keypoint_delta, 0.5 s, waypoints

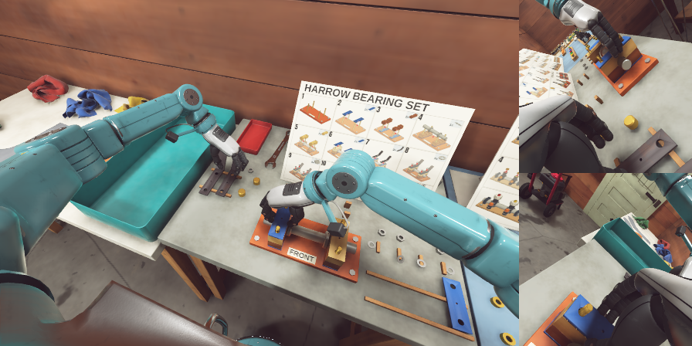R 52 483 272, 0 100 0, -94 0 34, 31, tips 16 23 124, 21 69 125, 4 69 125. L -93 499 457, 1 100 0, -94 0 35, 39, tips 15 -20 125, 21 -74 126, 4 -74 125. Base. Camera 565, 0 75 66, 100 0 0

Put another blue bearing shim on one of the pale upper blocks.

R504478498506500497495500501t500497500i500503500m500503500 L500500500496500502504500498t500500500i500501500m500500500
